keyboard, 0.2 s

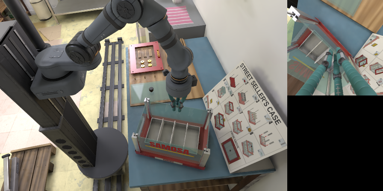R 82 713 492, 0 100 1, 28 -1 96, 14. Base. Camera 875, -8 77 63, 99 10 0

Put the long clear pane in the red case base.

> z14
